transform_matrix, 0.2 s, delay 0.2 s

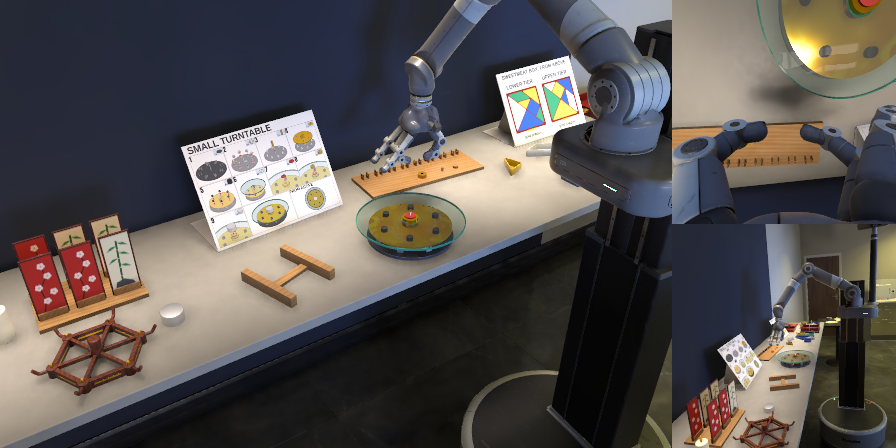R 159 -587 141, 3 0 -100, 99 -10 3, 40, tips 0 -33 158, 30 121 161, 0 30 160, -30 124 158. Base. Camera 1102 822 972, -37 -77 -53, -89 45 -4
matrix: 0.095 0.995 0.031 0.159 0.995 -0.095 -0.003 -0.587 0.000 0.031 -1.000 0.141; gripper: 0.040; thumb: 0.000 -0.033 0.158; index: 0.030 0.121 0.161; middle: 0.000 0.030 0.160; ring: -0.030 0.124 0.158
base: 0.000 0.000 0.000

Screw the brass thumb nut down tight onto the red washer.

matrix: -0.173 0.984 0.035 0.091 0.985 0.173 0.001 -0.672 -0.005 0.035 -0.999 0.120; gripper: 0.039; index: 0.030 0.126 0.156; ring: -0.030 0.124 0.157
